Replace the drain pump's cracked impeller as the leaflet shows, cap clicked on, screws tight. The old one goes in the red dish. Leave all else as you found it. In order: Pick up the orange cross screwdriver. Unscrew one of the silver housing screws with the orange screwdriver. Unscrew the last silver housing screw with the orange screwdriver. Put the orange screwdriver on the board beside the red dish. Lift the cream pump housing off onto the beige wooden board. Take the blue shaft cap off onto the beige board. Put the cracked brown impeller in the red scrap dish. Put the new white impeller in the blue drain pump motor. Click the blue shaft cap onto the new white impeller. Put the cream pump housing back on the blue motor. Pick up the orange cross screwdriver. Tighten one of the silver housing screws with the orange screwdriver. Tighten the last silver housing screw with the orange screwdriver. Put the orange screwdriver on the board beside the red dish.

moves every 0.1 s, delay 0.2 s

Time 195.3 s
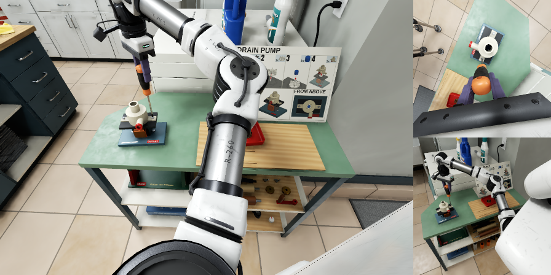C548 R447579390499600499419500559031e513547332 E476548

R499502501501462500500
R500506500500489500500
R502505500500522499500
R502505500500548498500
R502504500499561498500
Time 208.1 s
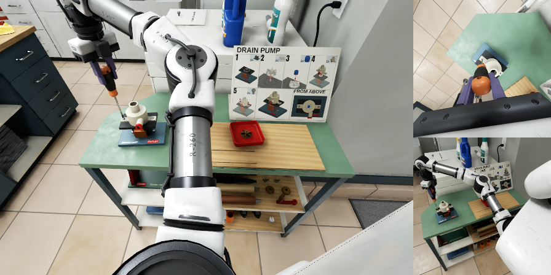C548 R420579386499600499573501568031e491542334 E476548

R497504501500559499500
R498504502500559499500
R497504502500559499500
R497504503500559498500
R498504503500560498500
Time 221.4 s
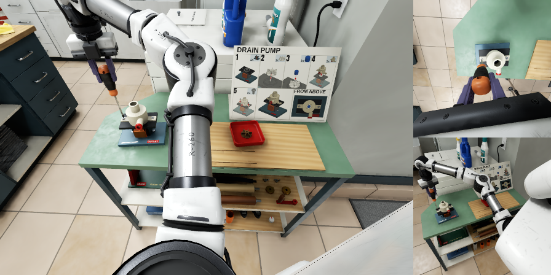C548 R420579386500600500590500545031e491543333 E476548

R502501502501437501500
R501500503501437501500
R501500503501438501500
R500500503501438501500
R499500502501437501500
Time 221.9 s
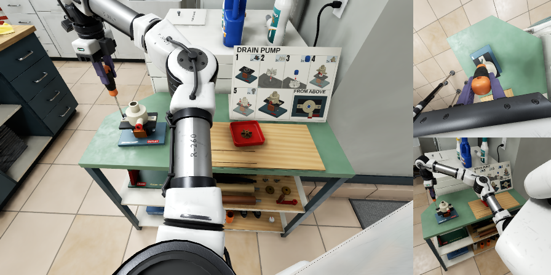C548 R420579387500600500499500600031e491545334 E476548

R498500502501437500500
R498500502501438500500
R498500502500438501500
R498501502500442501500
R499503501500462501500
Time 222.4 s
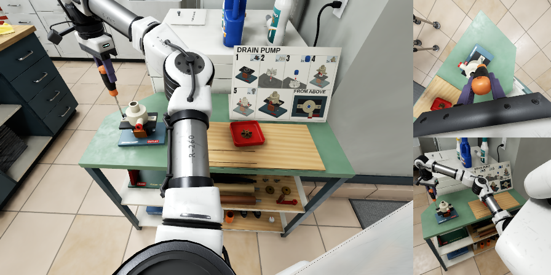C548 R420579388500600500410500543031e488547335 E476548

R500505500501489500500
R502505500500522499500
R502505500500548498500
R502505500499561498500
R502504499500563498500
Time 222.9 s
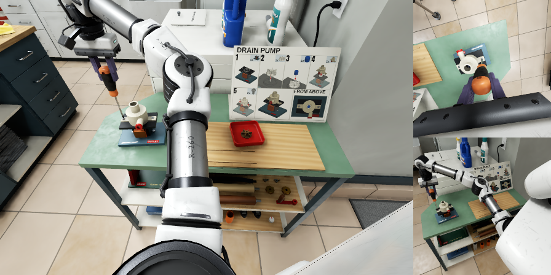C548 R419579389499600500402499522031e489548335 E476548

R502504498500563498500
R502504498500563498500
R501504498499564499500
R500504498499564498500
R499504498499564498500
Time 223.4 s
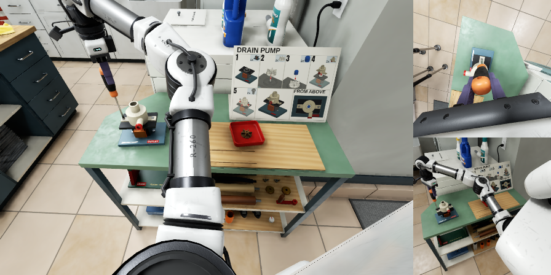C548 R420579387500600500476500597031e491546335 E476548

R498504498500564498500
R498504499500564498500
R498504500500563498500
R498504501499563499500
R498504501500564499500
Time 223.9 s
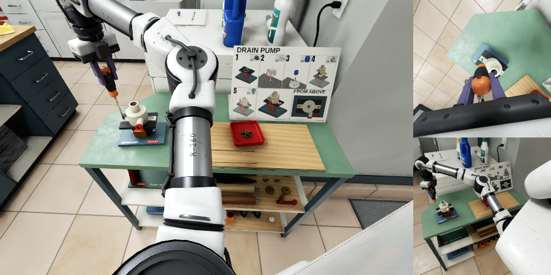C548 R420579386500600500577500564031e491543334 E476548

R497504501500564498500
R497504502500564498500
R497504503500564498500
R498504503500563498500
R499504503500563498500
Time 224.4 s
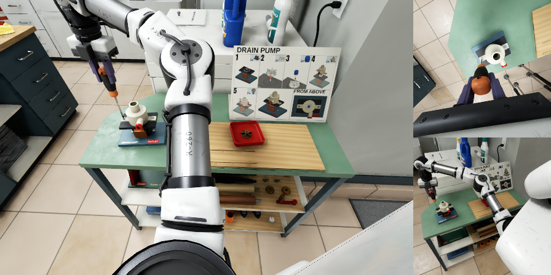C548 R418579386500600499591500459031e489539332 E476548

R499504504500564499500e498498499
R500504504500564499500
R500503504500560499500
R500503503500539499500
hold
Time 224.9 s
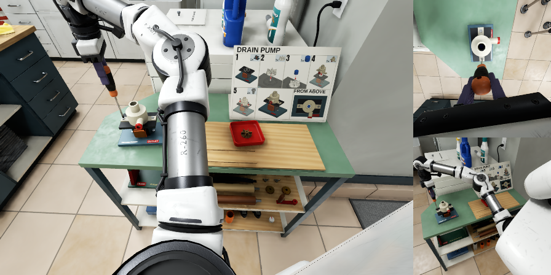C548 R418579387500600500503500400031e488537331 E476548

hold
hold
R500500501
R500497501501497500500
R500497500501476500500
R500498498502453500500
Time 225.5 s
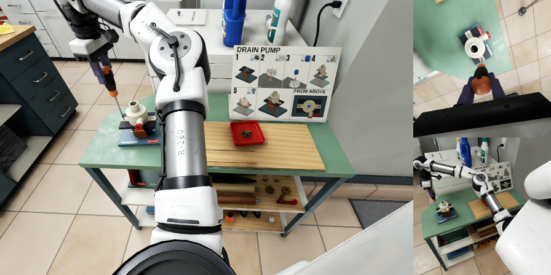C548 R418579388500600499481499402031e487536331 E476548

R500500497501441501500
R501500497501438501500
R502501498500437501500
R502500498500438501500
R502500498501438501500
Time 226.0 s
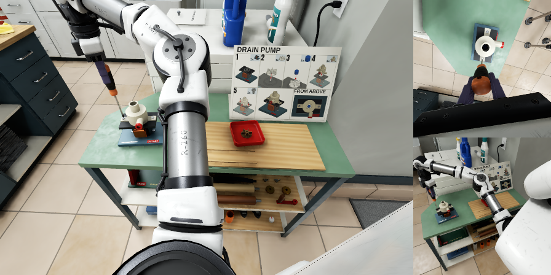C548 R418578386500600500564500423031e489539332 E476548

R503500499501438501500
R503500499501437501500
R503500500501437501500
R503500501501438501500
R503500502501438501500
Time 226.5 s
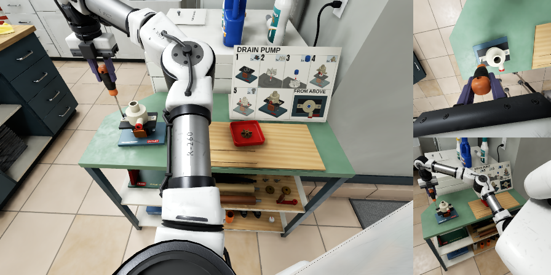C548 R419578386500600500597500524031e491542333 E476548

R502501502501438501500
R501500502501437501500
R501500502501437501500
R501500503501438501500
R500500503501438501500
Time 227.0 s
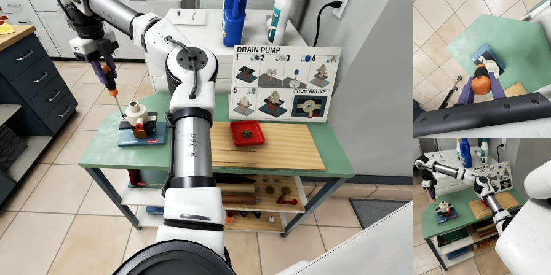C548 R420578387500600500521500598031e491545334 E476548

R499500503501438500500
R498500502501437500500
R498500502501437501500
R498500502500437501500
R498501501500442501500
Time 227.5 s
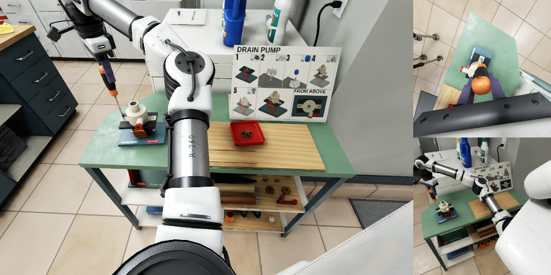C548 R420578388500600500421500562031e489547335 E476548

R499503500500463500500
R500505500501489500500
R502505500500522499500
R502505500500548499500
R502505500499561498500
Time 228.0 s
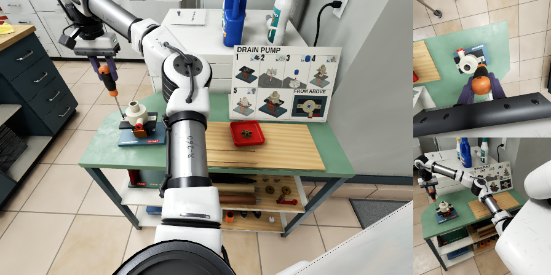C548 R419579389499600500400499504031e488548335 E476548

R502504499499563498500
R502504499499563498500
R502504498500564498500
R501504498500564498500
R500504498500564498500
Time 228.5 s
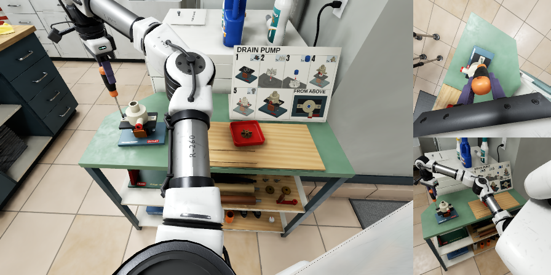C548 R420579388500600499455500589031e490546335 E476548

R499504498499563498500
R499504499500564498500
R498504499500564498500
R498504500500564499500
R498504500500563499500
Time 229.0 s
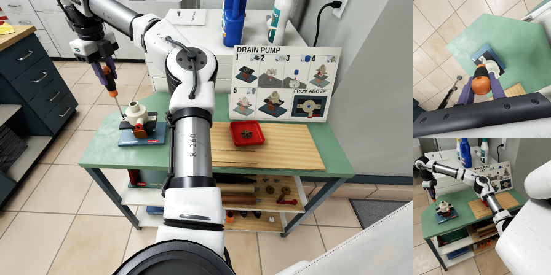C548 R420579386500600500561500579031e491543334 E476548

R498504501500564498500
R497504502500564498500
R497504502500564498500
R498504503500564498500
R498504503500563498500e498498499
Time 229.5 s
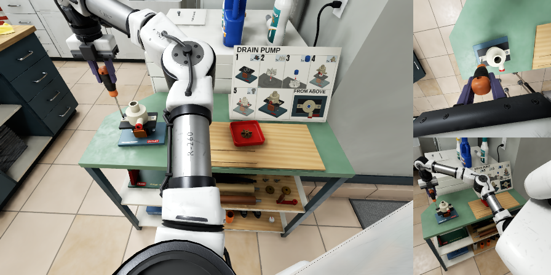C548 R419579386500600499598500480031e490540333 E476548

R499504504500563499500
R499504504500564498500
R500504504500564499500
R500504504500560498500
R501503503500539499500
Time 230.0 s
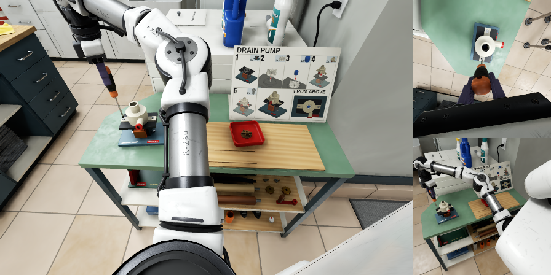C548 R418580387500600500525500403031e488538332 E476548

R500503502500516499500
hold
hold
R500500501
R501497501501497500500
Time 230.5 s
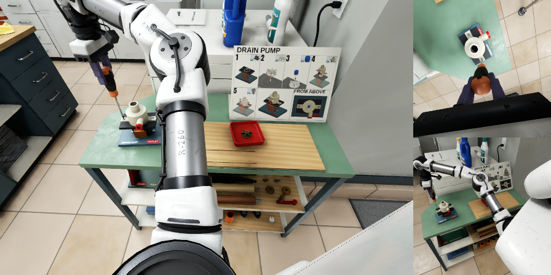C548 R418580388500600499480499402031e487537331 E476548

R500497499501476500500
R500498498502453501500
R500500497501440501500
R501501498501438501500
R502501498501438501500
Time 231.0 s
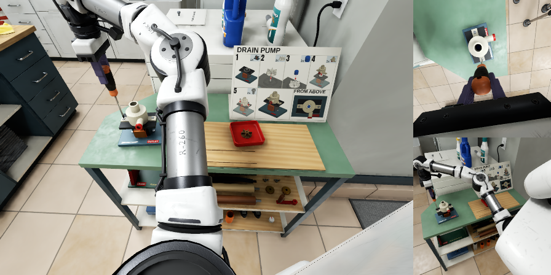C548 R418579387500600500524500403031e488538332 E476548

R502500498501438501500
R502500499501437501500
R503500499501437501500
R503500499501438501500
R503500500501438501500
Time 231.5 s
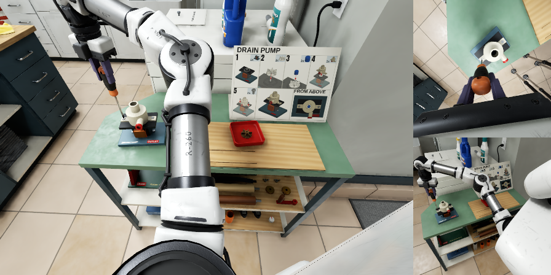C548 R419579386500600500598500479031e490541333 E476548

R503501501501438500500
R502500501501437501500
R502500502501437501500
R502500503501438501500
R501500503501438501500
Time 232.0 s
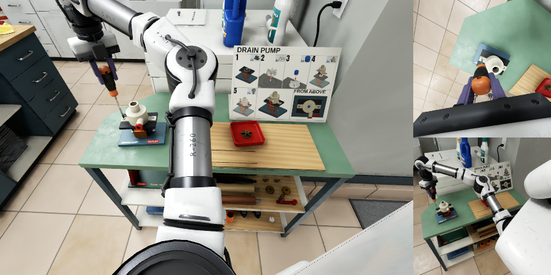C548 R420579386500600500561500579031e491544334 E476548

R501501503501438501500
R500501503501437501500
R499500502501437501500
R498500502501438500500
R498500502501438501500
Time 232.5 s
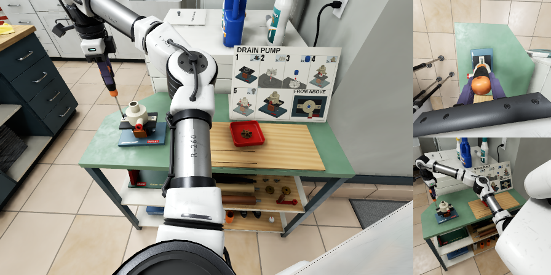C548 R420579388500600500456500590031e490547335 E476548

R498500502501437501500
R498501502501441501500
R499503501500462500500
R500505500500489500500
R501505500500519499500
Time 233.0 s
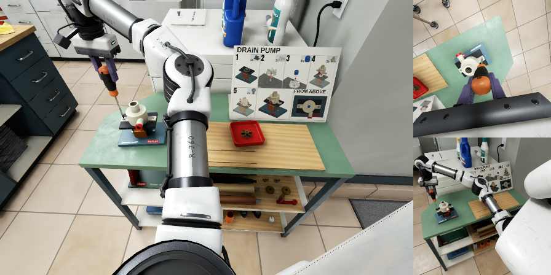C548 R419579389500600500400500505031e488548335 E476548

R502505500500542498500
R502505500500553498500
R502504499500555498500
R502504499500555499500
R502504499499555499500
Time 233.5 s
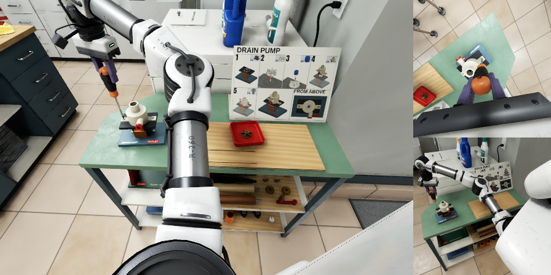C548 R420580388500600500416500554031e489547335 E476548

R501504499499555499500
R500504498500555498500
R500504498500556498500
R499504498500556498500
R499504499499555499500
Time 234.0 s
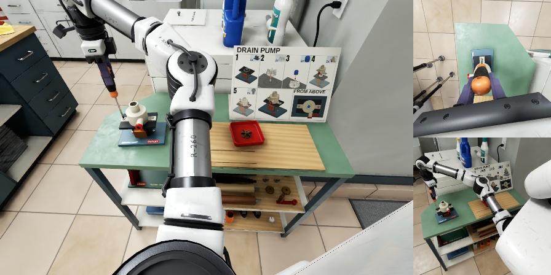C548 R420580387500600500497500600031e491545335 E476548

R499504499500552499500
R499504500500534499500
R500504501500514499500
hold
hold
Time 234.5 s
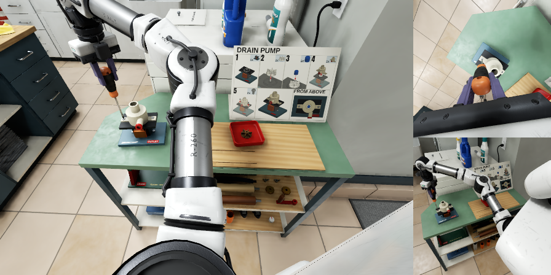C548 R420580386500600500568501574031e491544334 E476548

R499503500500522499500
R498503500500544499500
R498503500500554498500
R498503501500555499500e499499500
R498503501500556499500
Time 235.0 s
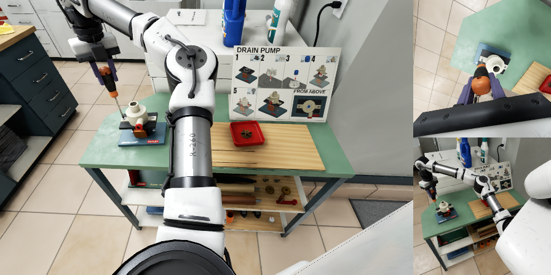C548 R419580386500600499591501542031e491542334 E476548

R498503502500552499500
R498503502500534499500
R499503502500515499500
hold
hold
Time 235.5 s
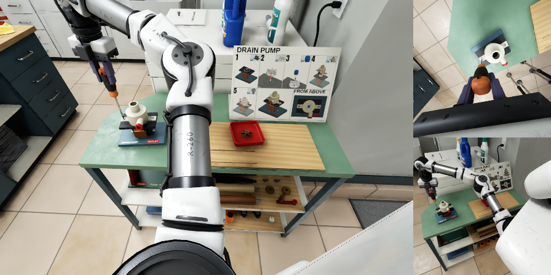C548 R418580386500600499595500469031e490541333 E476548

R500503501501516499500
R499504502501530499500
R499504502500537499500
R499503503500535499500
R500504502500524499500
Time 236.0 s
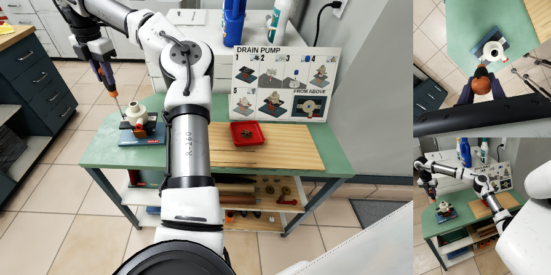C548 R418580386500600500584500446031e489540333 E476548

hold
hold
hold
R501502500500498500500
R501501500500493500500
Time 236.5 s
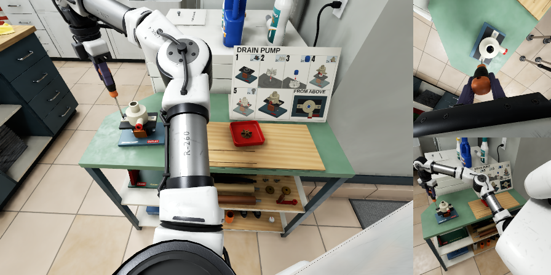C548 R418580386500600500569500428031e489540333 E476548

R501501499500493500500
hold
hold
R500501500
R500499500
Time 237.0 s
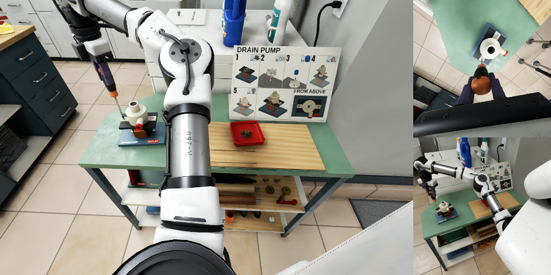C548 R418580386500600500575500434031e490540332 E476548

R500492500
R500481500
R500465499
R502454499500499500500
R509450497499493501500
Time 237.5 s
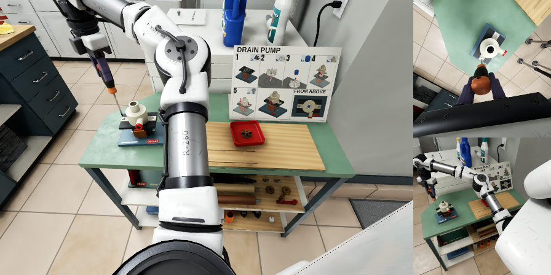C548 R418572386500600500575500433031e487537331 E476548

R520454494498487501500
R535473490496478502500
R547496486494470503500
R553515485493467503500
R553523485492468502500
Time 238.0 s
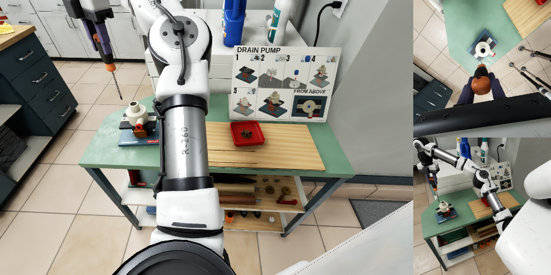C548 R431555382499600494591499458031e494531328 E476548

R551526485492468501500
R551527485492468501500
R552527485493468500500e543514493
R553527485493468499500e540506488
R553526485493468498500e536501485
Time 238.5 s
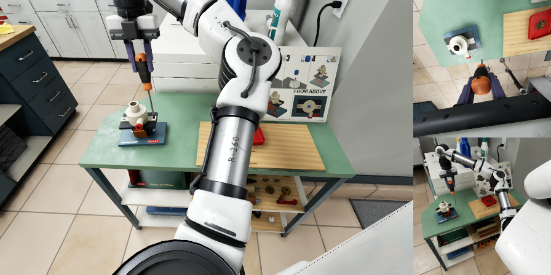C548 R458568375505598481599498515031e519538327 E476548

R553526486493469497500e533500484
R553526487493469497500e531501483
R553526487494468496500e531503482
R553526487495468495500e530497478
R553526488495468495500e528492475
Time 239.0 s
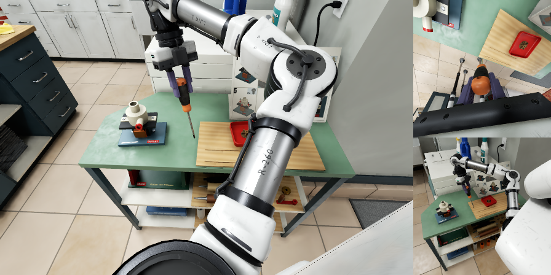C548 R486582368523594477575498566031e537539318 E476548

R553525489496469494500e529496474
R553525489496469494500e530503474
R550524490497470494500
R546522491497472494500
R535517493498478495500
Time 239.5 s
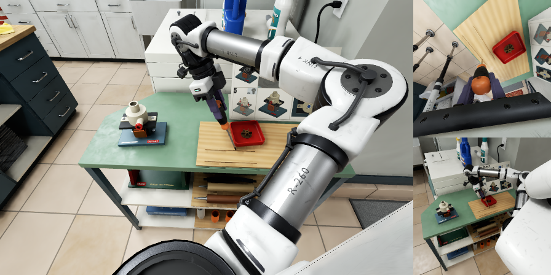C548 R513595362544589489528499596031e553539305 E476548

R524512496499485497500
R512506498499492498500
R504502499
hold
hold
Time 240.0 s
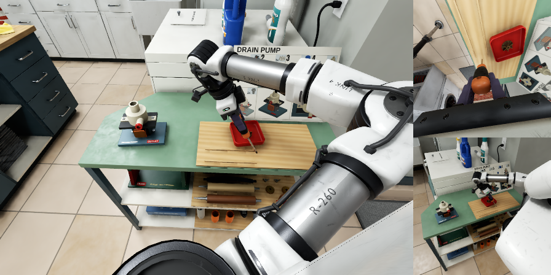C548 R525601360550586498503500600031e559540297 E476548

R502505500500500500507
R505510500
R506513500
R504513500
R497511500501500500500
R489510500
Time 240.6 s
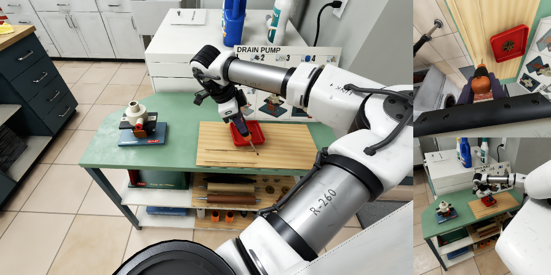C548 R526605360550587498504500600032e561542297 E476548

R480514501
R476520501499500501507
R476524501
R478526501
R480527501
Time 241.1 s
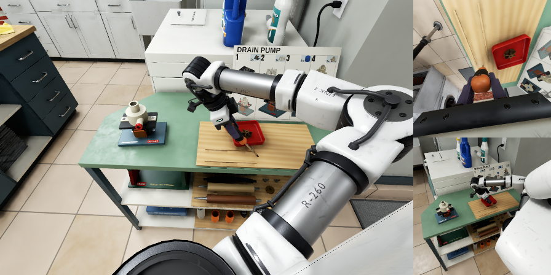C548 R518612361551586498503500600032e557546304 E476548

R481528502e490509515
R484530501e489504513
R487530501e490506512
R490530500
R492529501
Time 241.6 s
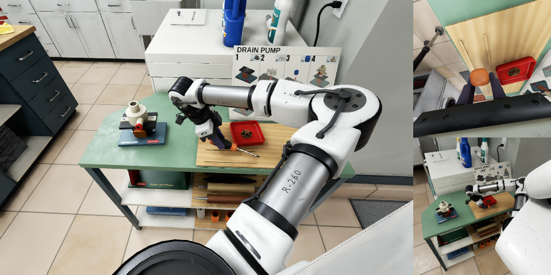C548 R509627361551586498503500600032e551551313 E476548

R496523500
R497515500
R499507500
hold
hold
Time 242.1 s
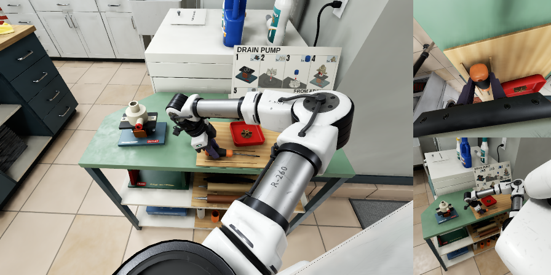C548 R506638361550586498503500600032e549556316 E476548

R500501500500500501510
R500501500500500501504
R500496500
R500487500
R499476499501502505511
R496471496502504514500
R494474494503505522517
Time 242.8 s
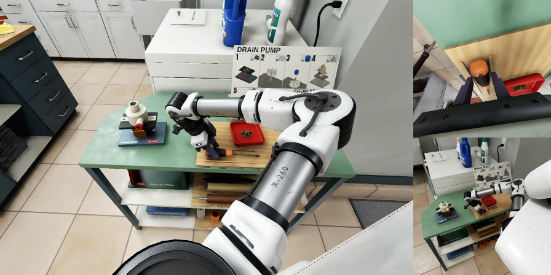C548 R506633361548588498504500600036e550553314 E476548

R494480493504506526500
R493485493504507527508
R492486493504507528500
R492485493505506528506
R492484494506506527500
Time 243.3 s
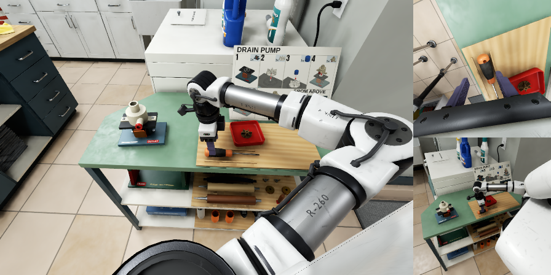C548 R502623357506600501515498599061e566557296 E476548

R492484494506507527503
R493484495506507527500
R494483495507506527500
R494482495508506527500
R494481495509506527500
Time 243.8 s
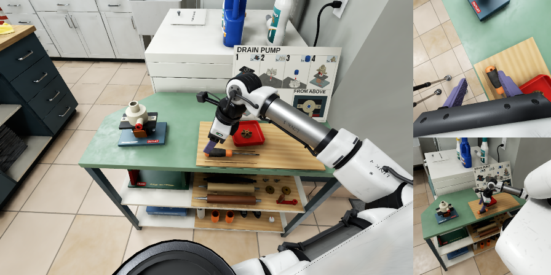C548 R498614354459590514527498596070e577575275 E476548

R495481495509507526500
R495482495508506524500
R496484496507505521500
R497489497505504515500
R499495499502502508500
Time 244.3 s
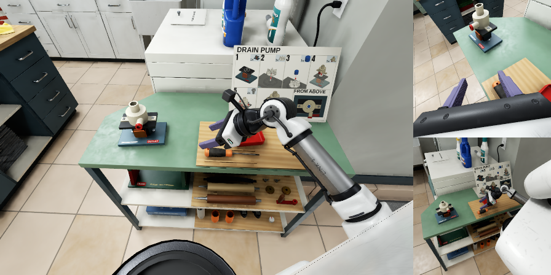C548 R496605352427561531538499592070e578598256 E476548

hold
R500500500
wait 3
R499501499
hold
hold
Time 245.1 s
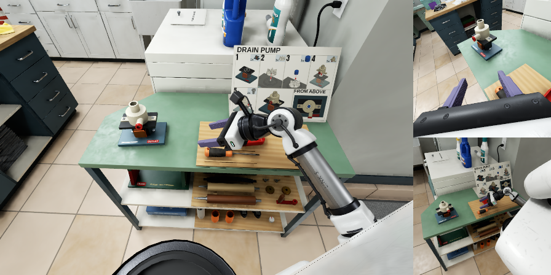C548 R495604351424556533540500592070e576602254 E476548

hold
hold
hold
hold
hold
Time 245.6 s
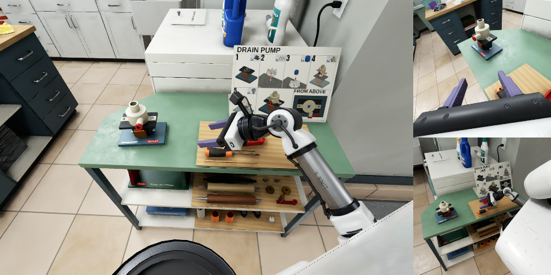C548 R495604351424556533540500592070e576602254 E476548

hold
hold
hold
hold
hold
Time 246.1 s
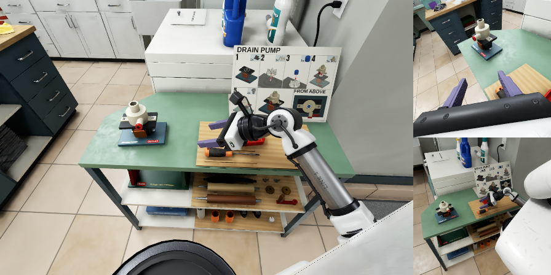C548 R495604351424556533540500592070e576602254 E476548

done
